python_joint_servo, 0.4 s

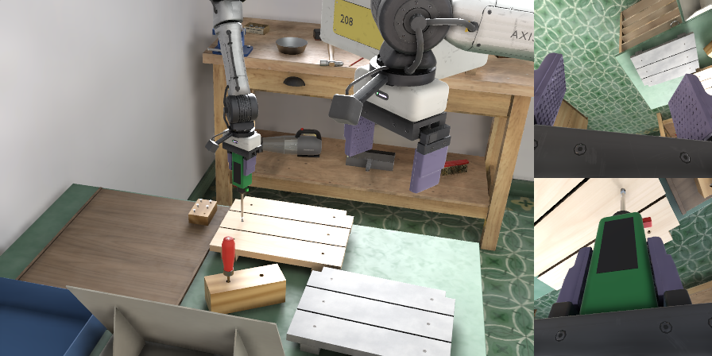R joints -11 74 -69 108 15 -34 57, 82 -439 221, 0 0 -100, 26 -97 0, 42. L joints 108 71 -97 107 99 -98 37, 461 410 733, 0 0 -100, 0 -100 0, 94. Torso joints 752. Base. Camera 979 855 1088, -53 -69 -50, -80 60 2
right.servo_j([-0.200, 1.297, -1.209, 1.879, 0.270, -0.593, 0.990])
right.gripper.move(0.042)
left.servo_j([1.892, 1.237, -1.691, 1.875, 1.727, -1.715, 0.644])
left.gripper.move(0.094)
torso.move(0.752)
base.move(0.000, 0.000, 0.000)

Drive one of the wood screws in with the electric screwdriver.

right.servo_j([-0.200, 1.308, -1.206, 1.897, 0.273, -0.604, 0.993])
right.gripper.move(0.032)
